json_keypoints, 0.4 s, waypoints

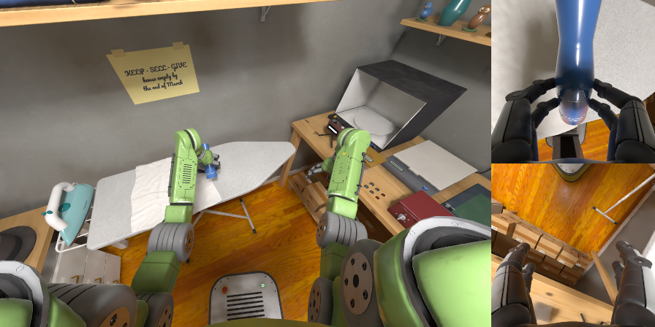R 473 -401 987, 0 1 -100, 64 77 0, 126, tips 18 -74 147, 18 74 147, -18 74 147, -18 -74 147. L 605 122 993, 29 -11 -95, 10 -98 14, 47, tips 18 33 146, 18 -30 146, -18 -30 146, -18 33 146. Base. Camera 109 -8 1618, 62 -6 -78, -9 -100 0
{"right": {"points": [472.9, -402.0, 1107.2, 425.8, -457.3, 987.0, 519.7, -345.4, 987.5], "thumb": [18.4, -73.8, 146.7], "index": [18.4, 73.7, 146.7], "middle": [-18.4, 73.7, 146.7], "ring": [-18.4, -73.7, 146.7]}, "left": {"points": [570.1, 134.9, 1106.6, 608.7, 88.6, 997.6, 602.0, 154.9, 987.8], "thumb": [18.5, 33.1, 146.4], "index": [18.4, -30.3, 146.3], "middle": [-18.4, -30.1, 146.3], "ring": [-18.4, 32.8, 146.3]}, "base": [0.0, 0.0, 0.000]}

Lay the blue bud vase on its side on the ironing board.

{"right": {"points": [473.1, -401.7, 1107.3, 426.0, -457.0, 987.1, 519.9, -345.1, 987.5]}, "left": {"points": [606.1, 261.0, 1082.1, 590.3, 227.7, 964.9, 577.9, 278.9, 963.8], "thumb": [18.4, 9.9, 139.7], "index": [18.4, 3.1, 133.7], "middle": [-18.4, 2.8, 134.0], "ring": [-18.4, -0.8, 134.6]}, "base": [-0.1, -0.1, 0.000]}
